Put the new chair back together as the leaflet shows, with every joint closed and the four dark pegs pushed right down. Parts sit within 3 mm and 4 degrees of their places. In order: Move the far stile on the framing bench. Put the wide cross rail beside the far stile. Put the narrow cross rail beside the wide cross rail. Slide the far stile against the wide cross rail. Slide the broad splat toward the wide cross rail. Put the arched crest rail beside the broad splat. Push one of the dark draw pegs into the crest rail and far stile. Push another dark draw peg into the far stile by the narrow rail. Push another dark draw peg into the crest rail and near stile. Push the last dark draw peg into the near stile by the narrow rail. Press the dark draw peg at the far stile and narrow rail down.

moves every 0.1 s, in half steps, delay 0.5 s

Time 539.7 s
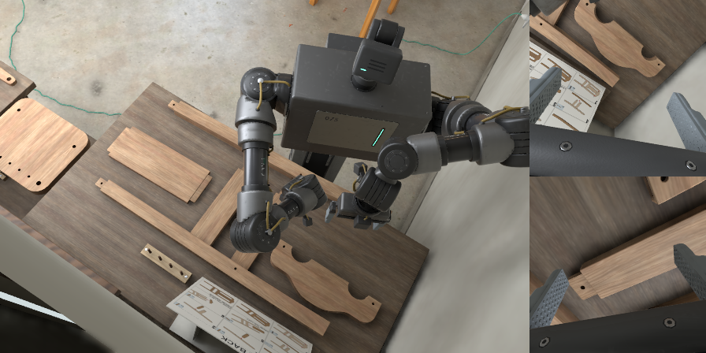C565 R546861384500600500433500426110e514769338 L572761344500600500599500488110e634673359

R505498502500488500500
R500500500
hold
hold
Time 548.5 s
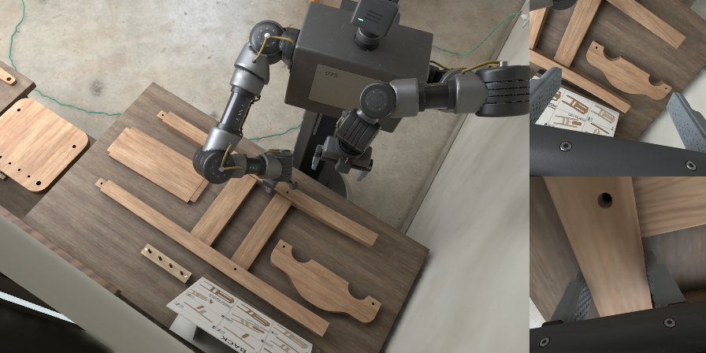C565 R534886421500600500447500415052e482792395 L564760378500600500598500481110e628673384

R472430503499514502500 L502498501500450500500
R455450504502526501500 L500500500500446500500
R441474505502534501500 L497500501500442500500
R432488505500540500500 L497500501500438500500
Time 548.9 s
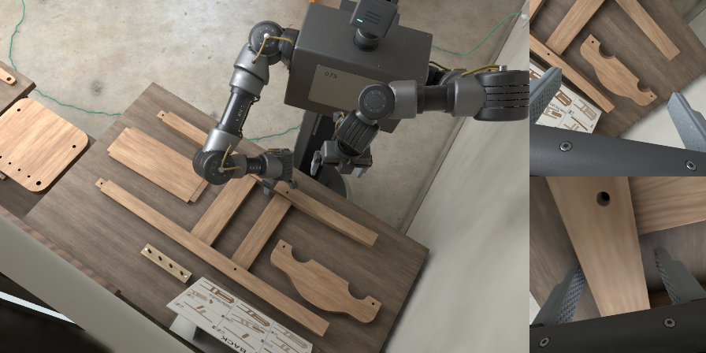C565 R533881421501600500447500415088e483789393 L564761378500600500600500507110e628674383

R428492505500542500500e414476545 L497500501500436500500
R427494507500542500500e409474552 L500500500500432500500
R430494506500542500500e410474559 L502500501500430500500
R430494504500542500500e415478567 L502500501500428500500
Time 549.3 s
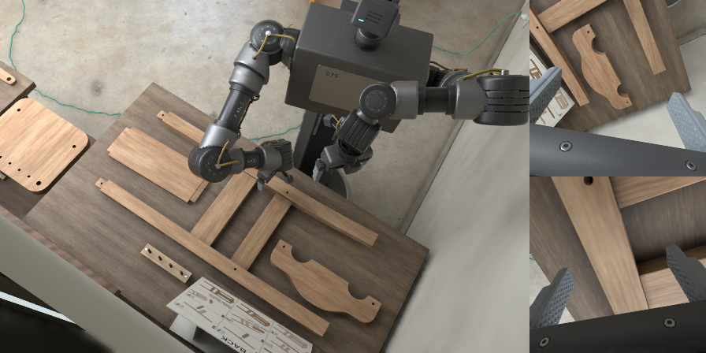C565 R526871421500600500435500424096e476780393 L564761378500600500591500542110e628676381

R430492504500542500500e413486582 L500500500500426500500
R428494505500542500500e412492594 L500500500500424500500
R427494507500542500500 L499500502500424500500
R427494507500542500500 L499500502500422500500
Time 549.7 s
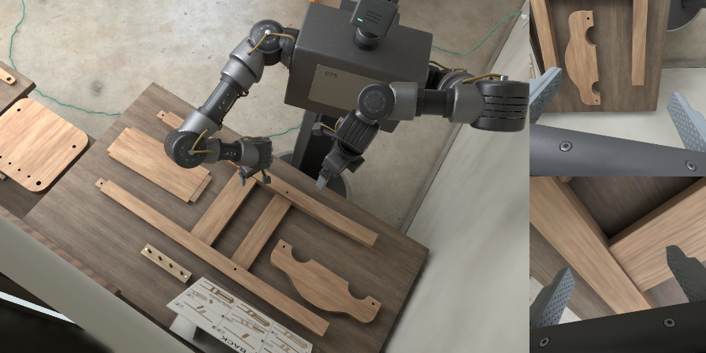C565 R512869423500600500416500445096e458776403 L564761378500600500563500577110e628677379

R430492506500540500500 L502498501500422500500e498504495
R430492504500540500500 L503500499500420500500
R430492506500542500500 L503500499500420500500
R430492510499542502500 L500500500500420500500
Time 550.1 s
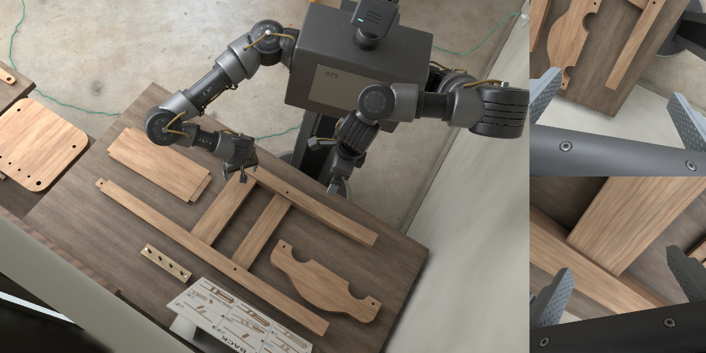C565 R498868424500600500404500471096e442773420 L564761378500600500517500598110e628679377

R429492512499542502500 L499498502500420500500e497504497
R431492513500542500500 L500500500500418500500e499492508
R430492515500542500500 L500500500500420500500
R431490518500542500500 L502500501500422500500
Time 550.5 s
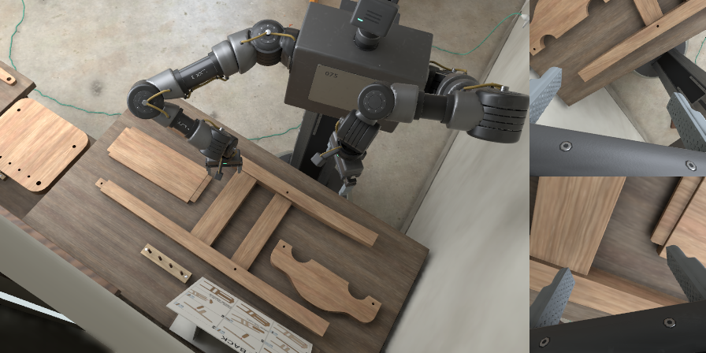C565 R484867425500600500400500499096e431767437 L564761378500600500464500593110e627681375

R428488520500542500500 L502500501500422500500
R428488520500542500500 L501500498500422500500e498502499
R426488524500542500500 L500500500500424500500e500490511
R427488527500540500500 L499500502500428500500
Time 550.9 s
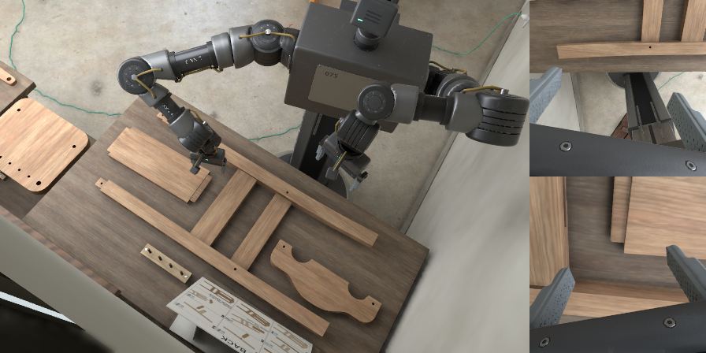C565 R471865427500600500404500527096e425762453 L564761378500600500421500561110e627681375

R428486529500542500500 L501500503500428500500e499498502
R428486529499542502500 L502500501500430500500
R431486528499542502500 L503500499500434500500
R430486530502542501500 L501500498500436500500e498502499
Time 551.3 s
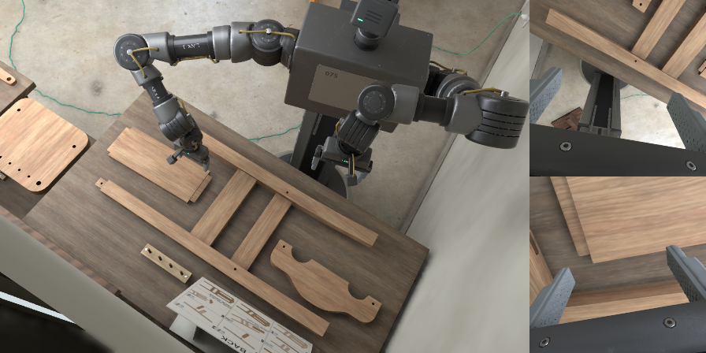C565 R456863432500600500415500553096e423758469 L564761378500600500401500514110e627681375

R429486532502542501500 L500500500500438500500e500492511
R429486532500540500500 L500498500500442500500
R427486531500542500500 L502498501500446500500
R430486530500542500500 L499500502500450500500
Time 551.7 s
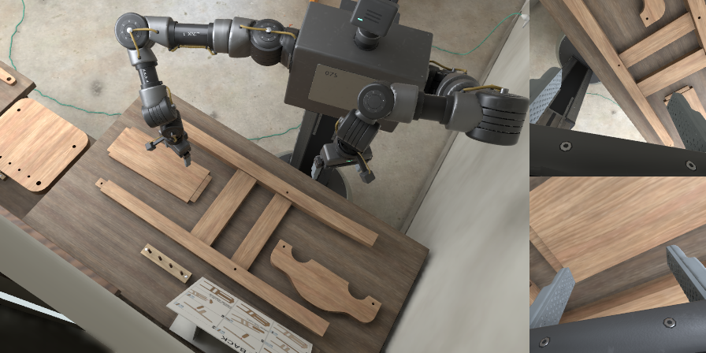C565 R442860437500600499434501575096e423755484 L564761378500600500406500467110e627681374

R429486527500542500500 L501502498500454500500
R430486530499540502500 L501500498500458500500e499500497
R428486529501542503500 L500500500500462500500
R429486532502542501500e508502517 L501500503500468500500
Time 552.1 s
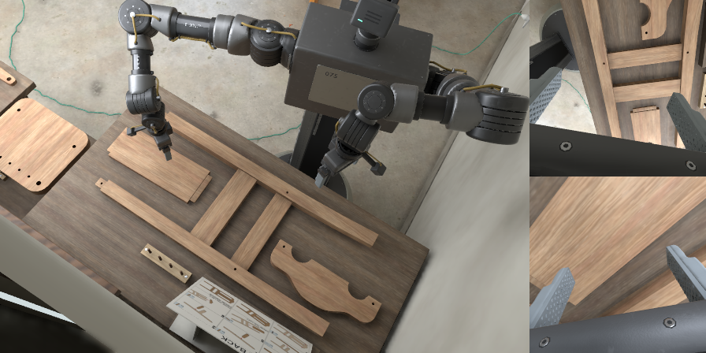C565 R428858444501600500457500590096e425753494 L564760378500600500426500433110e627681375

R430488530500542500500 L501500503500474500500e502496505
R430488530500540500500 L501498498500484500500
R430486530500542500500 L501498498
R430486530502542501500
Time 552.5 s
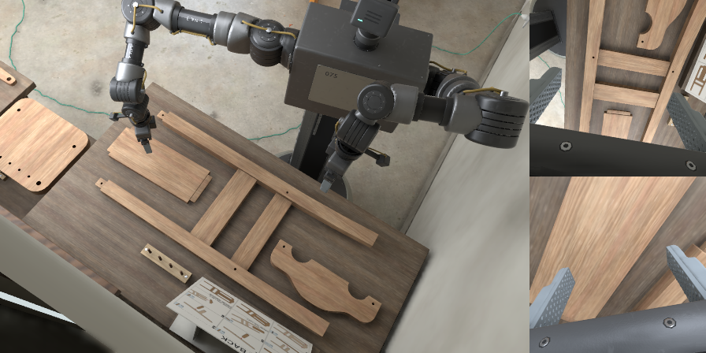C565 R415855450500600500484500599096e426751499 L564761378500600500449500414110e627681374

R430486530501542503500
R428486529501542503500
R432486531500540500500
R443488525500532500500
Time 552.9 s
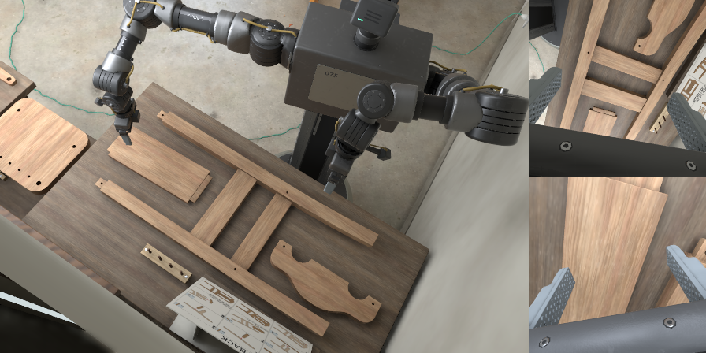C565 R401852456501600500513500599096e427752501 L564760378500600500460500408110e627681375

R460492517500524500500
R477496507
R492498503
R500498500501502503500
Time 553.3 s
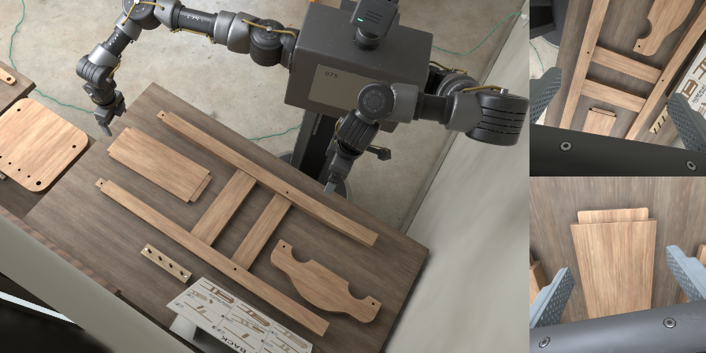C565 R387850462500600500540500592096e426752499 L564761378500600500460500408110e627681375

hold
R500500500500500500500
hold
R500500500
